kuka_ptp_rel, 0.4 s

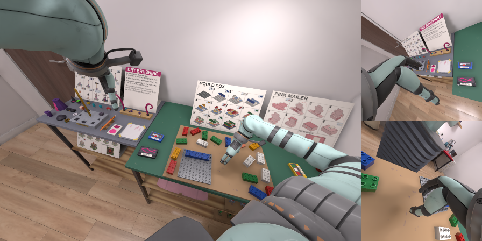R joints -21 73 12 107 140 -99 -66, 252 -432 66, 0 1 -100, -12 99 1, 43, tips 12 11 104, 18 67 105, 4 67 105. L joints 133 38 -91 94 119 -91 112, 474 -43 399, 0 0 -100, -100 0 0, 81, tips 13 10 103, 18 -89 104, 3 -90 105. Torso joints 261. Base. Camera 122 -48 595, 61 -41 -67, -52 -85 5

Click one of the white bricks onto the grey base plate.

R: PTP_REL {A1 -21.65, A2 -11.82, A3 20.41, A4 0.68, A5 -4.18, A6 8.94, A7 4.35}
R: GRIP(42.5)
L: PTP_REL {A1 0.15, A2 0.01, A3 0.06, A4 -0.19, A5 0.20, A6 -0.14, A7 -0.14}
SET_torso({t1 -1.4})
